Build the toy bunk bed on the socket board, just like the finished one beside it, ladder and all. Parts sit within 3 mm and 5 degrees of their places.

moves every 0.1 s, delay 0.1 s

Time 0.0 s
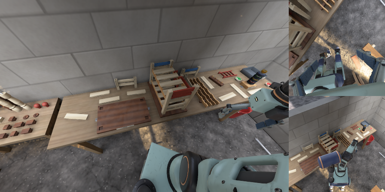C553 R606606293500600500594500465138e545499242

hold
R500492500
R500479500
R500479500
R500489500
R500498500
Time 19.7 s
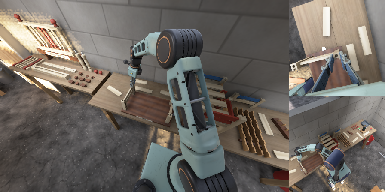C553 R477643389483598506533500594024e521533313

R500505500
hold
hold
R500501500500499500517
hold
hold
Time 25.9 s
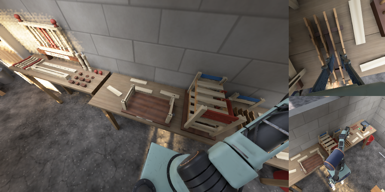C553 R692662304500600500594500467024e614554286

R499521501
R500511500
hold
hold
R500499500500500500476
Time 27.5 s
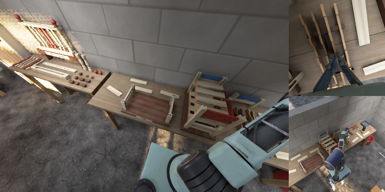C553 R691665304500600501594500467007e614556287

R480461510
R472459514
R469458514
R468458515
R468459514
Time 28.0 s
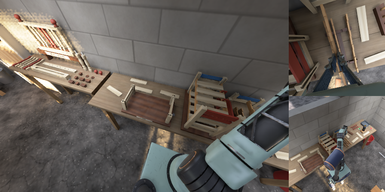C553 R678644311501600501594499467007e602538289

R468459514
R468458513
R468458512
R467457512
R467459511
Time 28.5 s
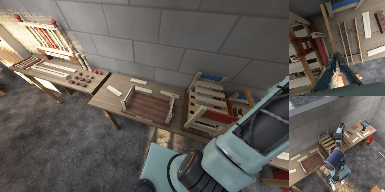C553 R661621318501600501594499467007e585522287

R467458511
R467459509
R466459509500502501500
R465462509500504501500
R460472510500508501500
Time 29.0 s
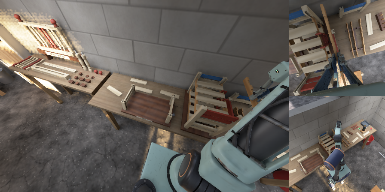C553 R643599324501600501594499465007e570510280

R454485510499511501500
R450494511499515501500
R449498511500517501500
R448500511500518501500
R448500510500519500500
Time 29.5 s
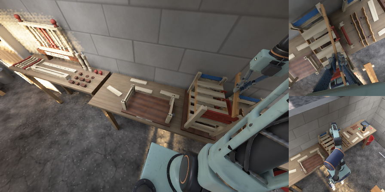C553 R617592329501600500582500443007e555504271

R448500510500518500500
R446500509500518501500
R445501507500518501500
R446503506500517501500
R448509506500517501500
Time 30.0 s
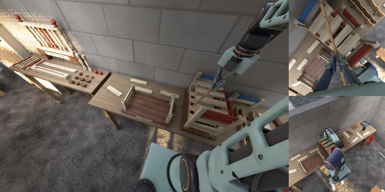C553 R588593334502600500558499419007e547500261

R449517505500517501500
R450521504500516501500
R451522504500516501500
R452522504500516501500
R450523503500516501500
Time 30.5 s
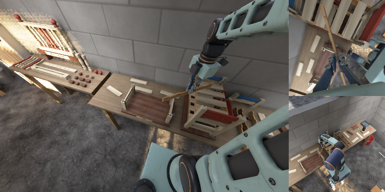C553 R561603337501600500531499405007e543499258

R450522502500516501500
R450521501501516501500
R451522500501515501500
R451524498500515501500
R452526497500515501500
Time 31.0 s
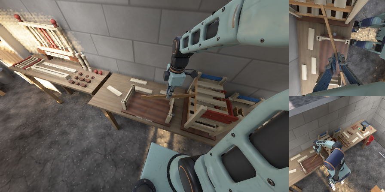C553 R534615338501600500503500400007e539500262

R452527496500514500500
R453527495500514500500e482506516
R454527495500514501500
R461525496500512501500
R471522497501509501500
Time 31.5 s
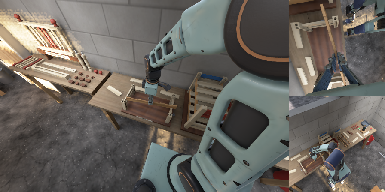C553 R509629335501600499477499403007e531503271

R484514498
hold
R500500500500500500500
hold
hold
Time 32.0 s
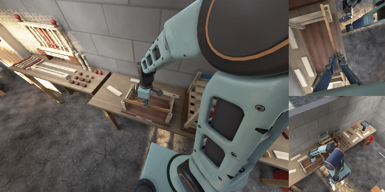C553 R503634335501600500471500404007e527505275

R501502500500502500500
R501505499500503500500
R500509499500503500500
R500510499
R501510499
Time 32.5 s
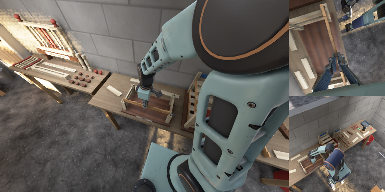C553 R503637334501600500467500405007e526505276

R501508500
R500505500
hold
R500500500
hold
R500502500
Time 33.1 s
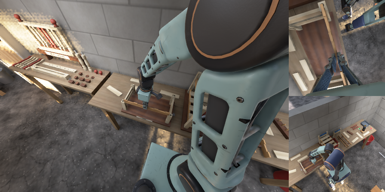C553 R503640334501600500467500405007e525506278

R500510500
R500519500
R500526501
R500527501
R500525500
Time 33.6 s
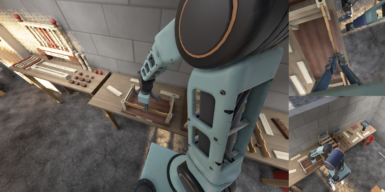C553 R503647334501600499467500405007e522509283

R500522500
R500518500
R500514500500500500519
R500507500
hold
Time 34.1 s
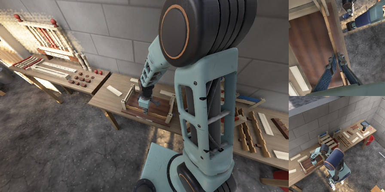C553 R503659334501600499467500406007e519514291

hold
hold
hold
hold
hold
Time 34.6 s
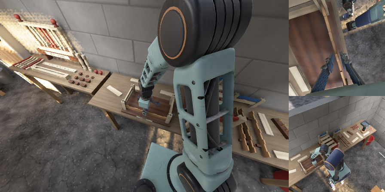C553 R503659335501600500467500406026e519514291

hold
R500489500
R501477500500500500497
R509471501501498500497
R519470503500496500497
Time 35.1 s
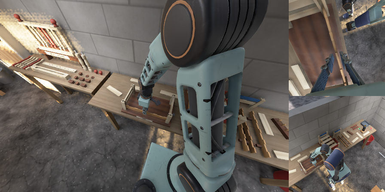C553 R503654334501600500467500406026e520512288

R534473506500493500500
R545476507500490500500
R549477506499488500500
R549477506499488500500
R550477506500488499500
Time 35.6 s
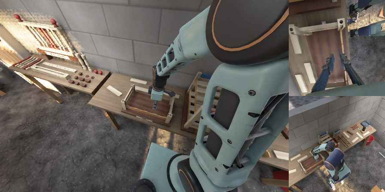C553 R522640337500600500482500402023e532505278

R550477504500488499500
R550476502500488499500
R550476501500487499500
R550475500500487499500
R550476498500487500500
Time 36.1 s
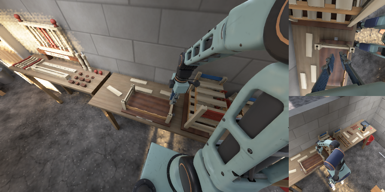C553 R549627339500600500505500400023e541502270

R551479497500487500500
R551484497500487499500
R553490497500486499500
R555495496499486499500
R556498495499486499500
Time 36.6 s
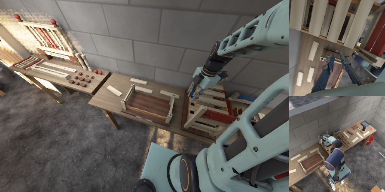C553 R576617337500600501529501404023e547502267

R555498493500485499500
R554498492501485499500
R555497491500486499500
R555498490500485499500
R554499490500485499500
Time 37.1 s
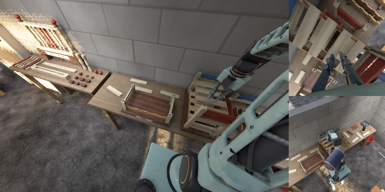C553 R606616333500600500553500415023e556504274

R554499488500485499500
R553499488500486499500
R553500487500486499500
R553503486500485499500
R547514486500486500500
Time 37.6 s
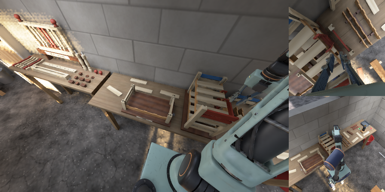C553 R635615326500600500574500433023e570510279

R541526487500488499500
R538535487500490499500
R536540486500490499500
R532543486501491499500
R528544487501492499500
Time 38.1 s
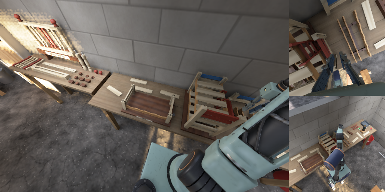C553 R658629319500600500587500451023e588521283

R527545486500492499500
R526546487500492499500
R523542488500493499500
R519534490500495499500
R511518495501497499500
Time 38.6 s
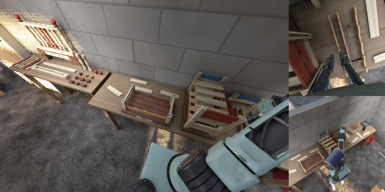C553 R672653311500600500594500465023e603536284

hold
hold
hold
R498515501
R496528501499500500500
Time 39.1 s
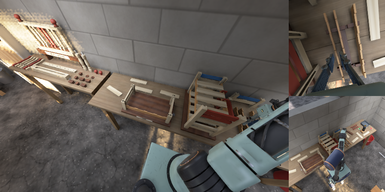C553 R675658310500600501594500467023e606539283

R496530501
R499520501
R500511500
hold
hold
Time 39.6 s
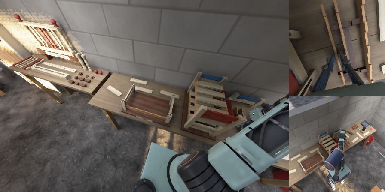C553 R674670310500600500594500467023e609545286

R500499500500500500477
hold
hold
hold
hold
hold
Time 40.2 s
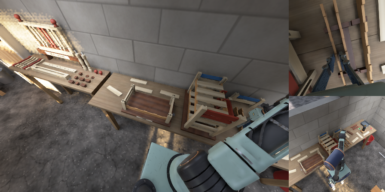C553 R674670310500600500594500467015e609545286

hold
hold
hold
hold
R500492500
R499484500
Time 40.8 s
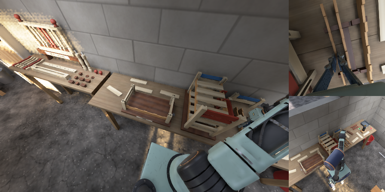C553 R674670310500600500594500467007e609545286

R496473501
R492465503
R486457506
R480452508
R478451508
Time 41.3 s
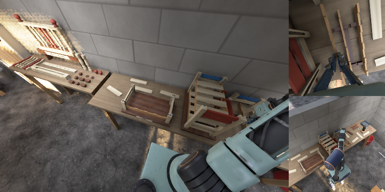C553 R670654312501600500595499467007e602535284

R478451509
R478452509
R477452509
R476453510
R474453511
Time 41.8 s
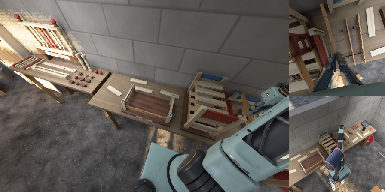C553 R659627317501600500595499467007e588520280

R472454511
R472454511
R473455511
R473457512
R468467513500501501500
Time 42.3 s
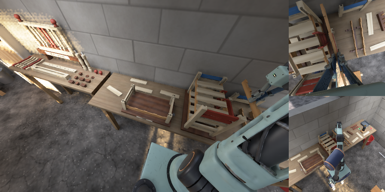C553 R643600323501600500594499467007e571509274

R462480515500502501500
R456491518500506500500
R452497519500510500500
R451500519500514501500
R453500520500517501500
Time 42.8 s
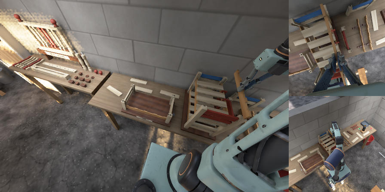C553 R623592331501600500591499459007e561504270

R454500519500518501500
R456501518500518501500
R455500518500519501500
R454501518500519501500
R453507519500519500500
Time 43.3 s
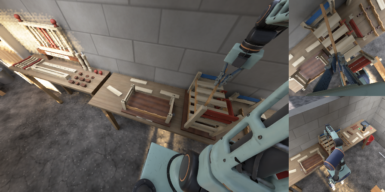C553 R595592343501600500570499429007e552502269

R452514519500519500500
R453518519500518501500
R454520519500518501500
R455522519501518501500
R454522519501519500500
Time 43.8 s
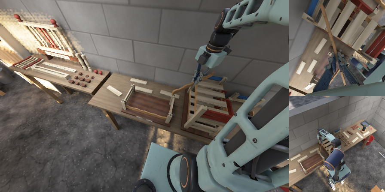C553 R572600352501600499545499411007e548503273

R453522518500519500500
R454522518500518501500
R455523518501518501500
R455523518501518500500
R456525518501517500500
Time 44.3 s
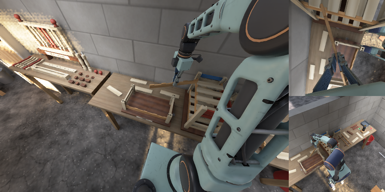C553 R547612362500600499512499401007e543507282

R457528517500517501500
R459530517501517501500
R460530516501516500500
R465529514501513500500
R473526511501510500500
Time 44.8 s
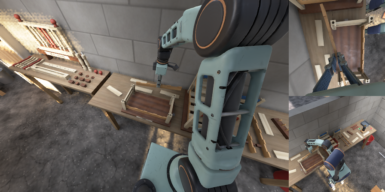C553 R524627372500600499480499402007e533515296

R486515506500506501500
R496504502
hold
hold
R500503500500501500500
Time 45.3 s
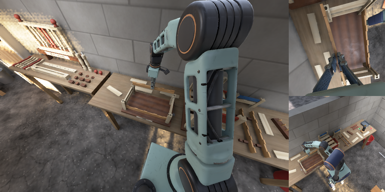C553 R517634375500600499471499404007e529519301

R500507499500503499500
R501510499
R501510500500501500500
R501509500
R500508500
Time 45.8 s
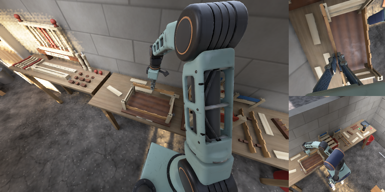C553 R517638375500600499468499405007e529520302

R500507500500501499500
hold
hold
hold
R500494500
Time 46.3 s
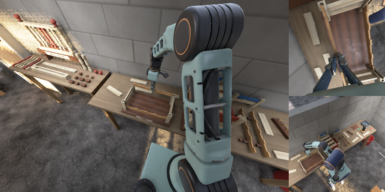C553 R517640374500600500467500406007e528521303

R500489500
R500485500
R500485500500499500500
R498487500500498500500
R496490499500497500500
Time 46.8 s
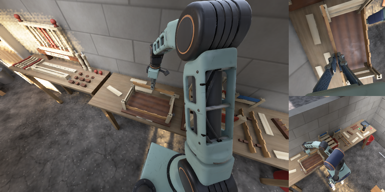C553 R517635374500600500468500405007e529519301

R497495499
R499498500500499500500
hold
hold
R501505500499501498500
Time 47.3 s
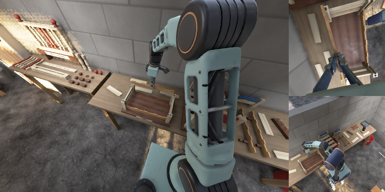C553 R516632374500600500471500404007e529518300

R502510501499502497500
R501513501499502497500
R501513500499502497500
R501513500
R500511500
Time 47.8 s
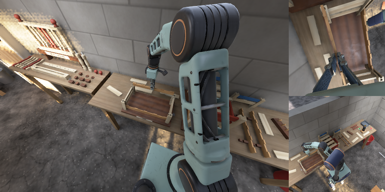C553 R517638375505600498467499405007e526521303

R501507500
hold
hold
hold
R501498500
R502495500
